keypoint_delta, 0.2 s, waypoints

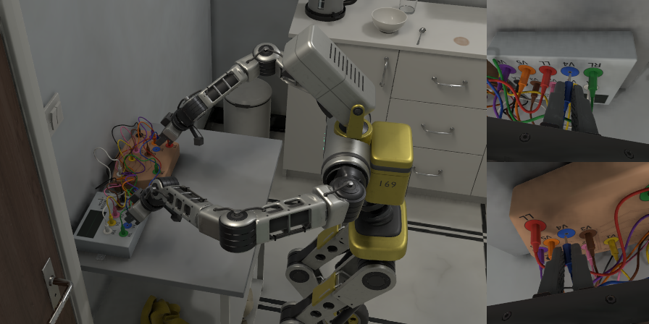R -255 1342 1664, -57 79 23, -34 3 -94, 11. L -306 1344 1318, -55 79 27, -47 -2 -88, 10. Base. Camera 1436, 1 65 76, 100 -1 0

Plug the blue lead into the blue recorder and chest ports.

R494505502492497491498495510 L494505501502497513492496495 B500500500
